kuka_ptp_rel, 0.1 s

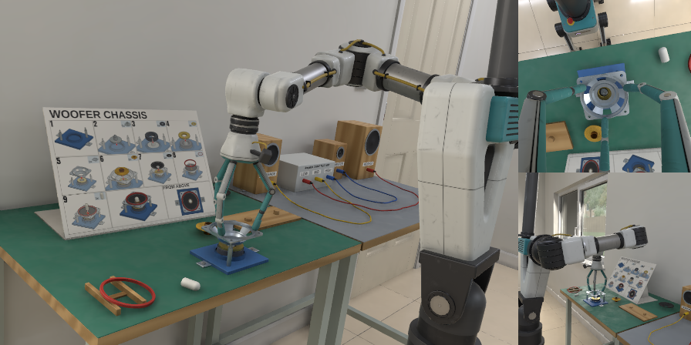R joints 107 13 -102 117 96 -77 53, 448 99 79, 0 0 -100, 66 75 0, 84, tips 0 -48 199, 42 25 199, -42 25 199. Torso joints 291. Base. Camera -217 824 435, 63 -74 -23, -74 -66 12

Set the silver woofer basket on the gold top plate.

PTP_REL {A1 -0.20, A2 0.00, A3 -0.17, A4 0.03, A5 -0.28, A6 0.11, A7 0.07}
GRIP(69.3)
